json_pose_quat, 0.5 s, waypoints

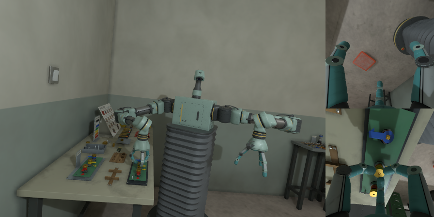R 461 -151 44, -1 -1 -100, -21 98 0, 19, tips 0 -19 132, 15 9 132, -14 11 132. L 301 423 150, 0 0 -100, 7 -100 0, 142, tips 0 82 147, 71 -41 147, -71 -41 147. Base. Camera 1314 367 488, -89 -43 -11, -44 89 11
{"right": {"position": [0.461, -0.151, 0.044], "rotation": [0.005, 0.106, -0.994, 0.002], "gripper": 0.019, "thumb": [0.000, -0.019, 0.132], "index": [0.015, 0.009, 0.132], "middle": [-0.014, 0.011, 0.132]}, "left": {"position": [0.301, 0.423, 0.150], "rotation": [0.002, 0.999, 0.036, 0.001], "gripper": 0.142, "thumb": [0.000, 0.082, 0.147], "index": [0.071, -0.041, 0.147], "middle": [-0.071, -0.041, 0.147]}, "base": [0.000, 0.000, 0.000]}

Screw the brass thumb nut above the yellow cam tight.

{"right": {"position": [0.462, -0.152, 0.044], "rotation": [0.004, 0.100, -0.995, 0.002], "gripper": 0.026, "thumb": [0.000, -0.023, 0.132], "index": [0.018, 0.010, 0.132], "middle": [-0.017, 0.013, 0.133]}, "left": {"position": [0.302, 0.423, 0.150]}}
